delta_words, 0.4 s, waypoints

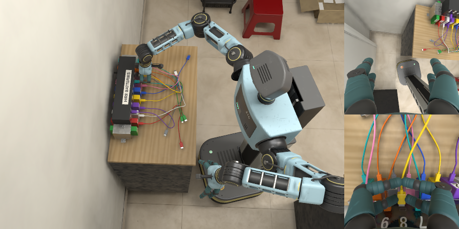R -155 1545 893, -3 100 -1, -4 -1 -100, 0, tips 19 -6 109, 19 7 109, -19 13 108, -19 -14 108. L 117 1281 283, -33 93 14, -1 -15 99, 112, tips 19 66 131, 19 -66 131, -19 -66 131, -19 66 131. Base. Camera 2435, -1 92 40, 100 1 0

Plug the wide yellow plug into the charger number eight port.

R left 9 down 5 near 1 tipaway 1 ccw 1t500505496i500492494m500492495r500508495 L right 1 tipaway 1 B500500500
